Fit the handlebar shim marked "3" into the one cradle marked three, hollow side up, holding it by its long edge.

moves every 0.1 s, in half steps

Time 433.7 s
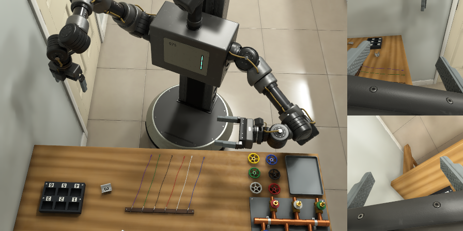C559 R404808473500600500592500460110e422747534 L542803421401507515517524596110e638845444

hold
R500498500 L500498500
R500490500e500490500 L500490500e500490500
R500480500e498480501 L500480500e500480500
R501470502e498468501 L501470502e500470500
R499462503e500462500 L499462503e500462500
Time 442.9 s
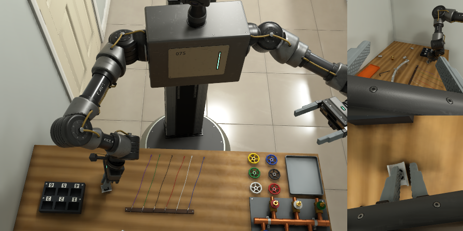C559 R434866392461587469475522594017e425760396 L600743390406507466468524592110e673785457

hold
hold
R502500499
R503500501498500501493
hold
R501500502500500500500
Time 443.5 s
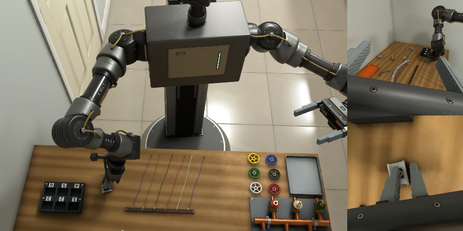C559 R435866392461587469475523594012e426760395 L600743390406507466468524592110e673785457

R500500500500500500496
R500500500500500500497
R500500500500500500497
hold
R500490500
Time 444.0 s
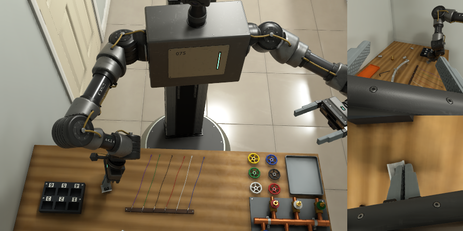C559 R435866392461587469475523594003e426760395 L600743390406507466468524592110e673785457

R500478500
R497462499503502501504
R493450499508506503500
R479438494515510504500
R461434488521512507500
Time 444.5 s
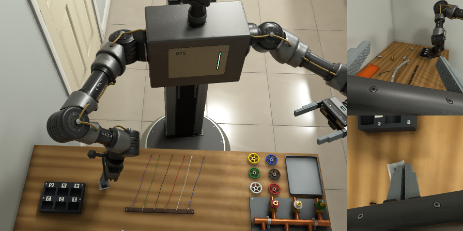C559 R433855391459588475478517596003e422750398 L600743390406507466468524592110e673785457

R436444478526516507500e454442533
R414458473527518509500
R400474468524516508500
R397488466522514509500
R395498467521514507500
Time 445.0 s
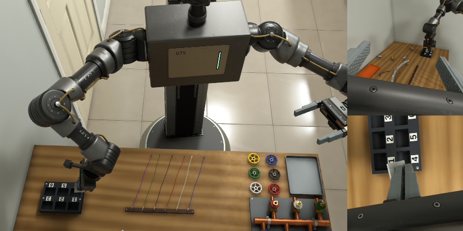C559 R411845384450587502492494599003e411742405 L600743390406507465468524592110e673785457

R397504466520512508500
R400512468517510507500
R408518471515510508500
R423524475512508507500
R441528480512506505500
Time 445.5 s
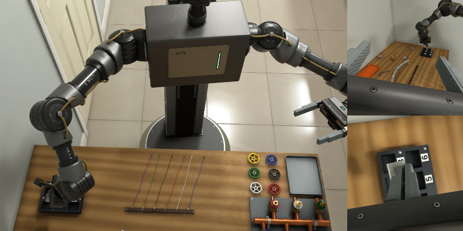C559 R386849376447582521503477597003e411751403 L600743390406507465468524592110e673785457

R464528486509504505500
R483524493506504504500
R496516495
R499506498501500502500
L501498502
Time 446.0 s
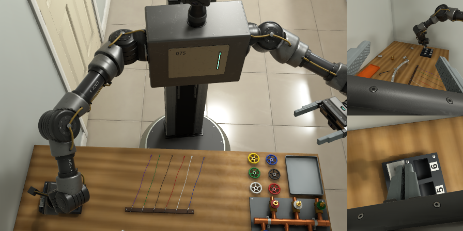C559 R381854374446580527507472596003e415759400 L600743390406507466468524592110e673785457

hold
hold
R498502501497500495500
R498504501495502489500
R496506502495504489500
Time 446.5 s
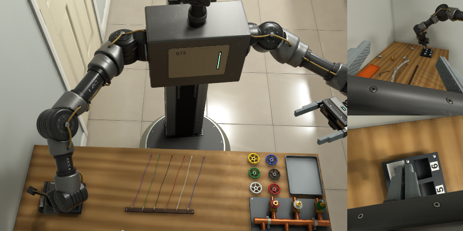C559 R381854374449582526506474596003e413758402 L600743390406507466468524592110e673785457

R496506502496502491500 L498500501
R498508501e481504511
R500508500498500496500e489514505
R500512500e496518502 Le500500500
R501514502e498514501
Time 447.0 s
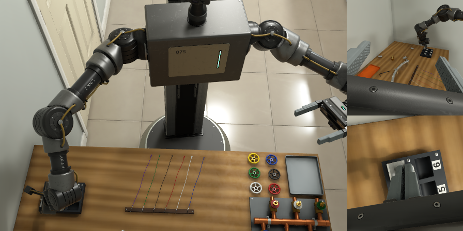C559 R380856374453585524506475597003e409760403 L600743390406507465468524592110e673785458

R504512503e500514500 Le499506494
R504502498e500502500
R501506502501500497500
R500506500501500493500
R498514501500502487500
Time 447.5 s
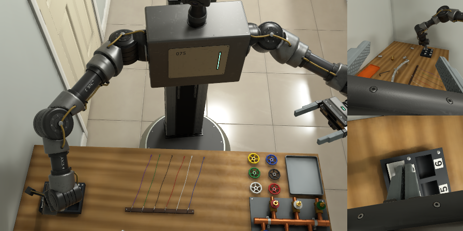C559 R381859374455586525505475597003e409762404 L600743390406507466468524592110e672785457

R496516502498500483500
R496514500498500487500
R498510501499500494500
R498506501500500496500
R501502502
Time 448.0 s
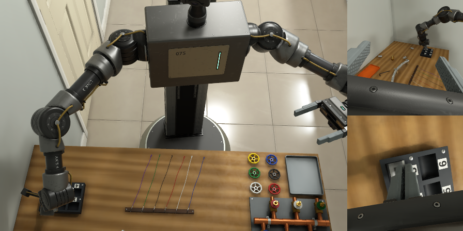C559 R380862374463590524503475597003e406763406 L600743390406507466468524592110e672785457

hold
hold
R499500503500500500510
R499500503501500502507
hold
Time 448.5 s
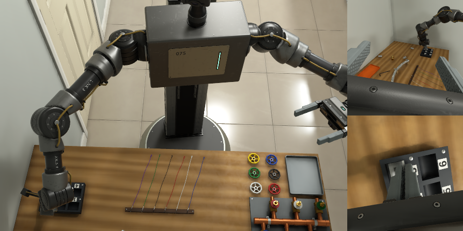C559 R380862374463590524503475597011e406763406 L600743390406507466468524592110e672785457

hold
R500500500
hold
R501496497
R497488495
R496486491 L501500502
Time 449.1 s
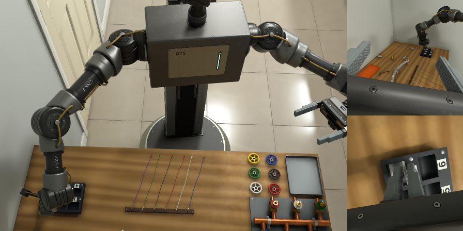C559 R380861373463590524503475597010e406763405 L600743390406507466468524592110e672785457

R497492490
R500502491
R498510496
R498512501 L499500498
R500512504
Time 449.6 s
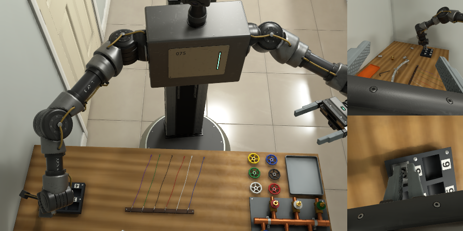C559 R379862372463590524503475597010e408764404 L600743390406507466468524592110e672785457

R500508504
hold
hold
R500490500499500498500
R502478499497500499517
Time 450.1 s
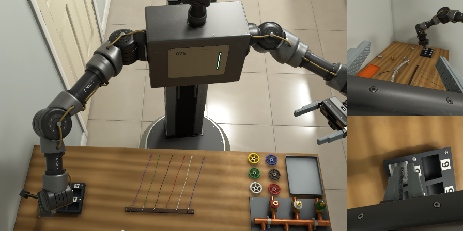C559 R380861372464590524503475597010e407764405 L600743390406507466468524592110e672785457

R505462497491500500500
R509448496486500498540
R515434490479500497540
R522430485477500498540
R525434483479500497540 L501498502
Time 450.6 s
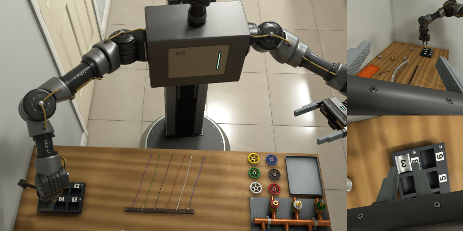C559 R384846370465593509503492600032e397752413 L600743390406507466468524592110e672785457

R523444484483500497540
R518458487488502499540 L500500500
R513470489493502499540
R508482494497500499540
R502494499500500500528
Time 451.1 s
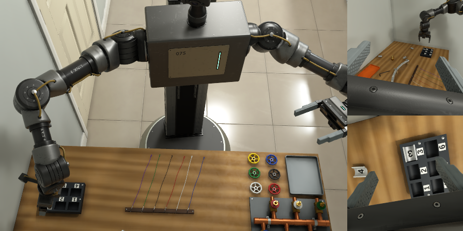C559 R387837367466594501503500600104e394746417 L600743390406507466468524592110e672785457

hold
hold
hold
L500500500
hold
R502500499
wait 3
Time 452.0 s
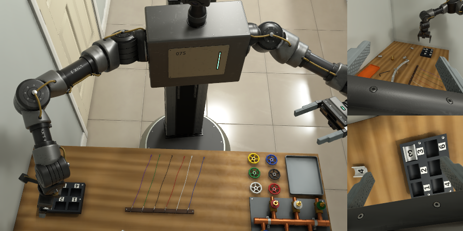C559 R387837367466594502503499600110e394746417 L600743390406507466468524592110e672785457

hold
hold
R499500503
hold
hold
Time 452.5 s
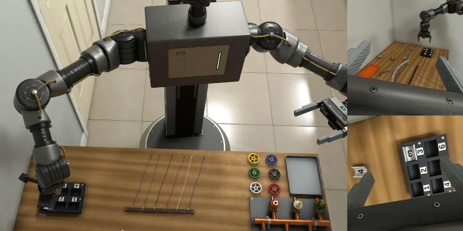C559 R387837367466594502503499600110e394746417 L600743390406507466468524592110e672785457

done
